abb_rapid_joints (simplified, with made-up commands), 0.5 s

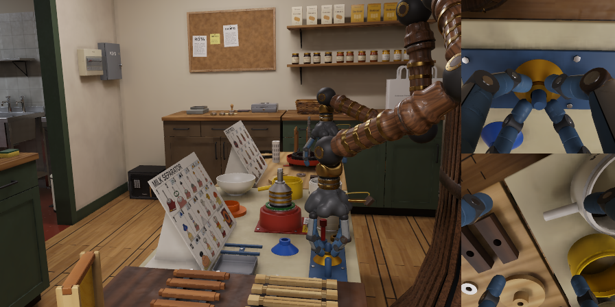R joints 51 -15 -26 125 -7 -112 -49, 399 -349 920, -1 0 -100, 93 36 -1, 148, tips 0 -84 179, 84 0 179, 0 84 179, -83 0 179. L joints 91 64 -136 114 43 -65 1, 385 392 825, 0 -1 -100, -72 69 -1, 30, tips 0 25 179, 24 0 179, 0 -25 178, -26 0 179. Torso joints 554. Base. Camera 382 1612 1337, 22 -96 -19, -98 -22 -3
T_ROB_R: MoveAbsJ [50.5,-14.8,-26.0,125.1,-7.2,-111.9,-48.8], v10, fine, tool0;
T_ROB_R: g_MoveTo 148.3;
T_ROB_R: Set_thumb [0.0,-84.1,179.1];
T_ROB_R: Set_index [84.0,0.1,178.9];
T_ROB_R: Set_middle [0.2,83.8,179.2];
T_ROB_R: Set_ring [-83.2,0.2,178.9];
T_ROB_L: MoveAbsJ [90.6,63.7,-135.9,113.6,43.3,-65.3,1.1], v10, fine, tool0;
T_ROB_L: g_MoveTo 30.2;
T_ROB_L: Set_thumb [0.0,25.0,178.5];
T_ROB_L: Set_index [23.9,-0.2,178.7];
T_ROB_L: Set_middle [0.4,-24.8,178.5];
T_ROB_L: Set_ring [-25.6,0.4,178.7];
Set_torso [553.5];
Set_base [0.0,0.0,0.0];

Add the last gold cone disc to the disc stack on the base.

T_ROB_R: g_MoveTo 148.9;
T_ROB_R: Set_thumb [0.0,-84.4,179.1];
T_ROB_R: Set_index [84.1,0.1,178.8];
T_ROB_R: Set_middle [0.2,84.2,179.2];
T_ROB_R: Set_ring [-83.6,0.3,178.9];
T_ROB_L: MoveAbsJ [90.7,64.2,-135.7,114.5,43.5,-65.7,1.3], v10, fine, tool0;
T_ROB_L: g_MoveTo 15.7;
T_ROB_L: Set_thumb [0.0,21.6,177.1];
T_ROB_L: Set_index [18.1,-0.3,175.9];
T_ROB_L: Set_middle [0.4,-19.2,176.2];
T_ROB_L: Set_ring [-19.5,0.3,176.2];
Set_base [0.1,0.1,0.0];
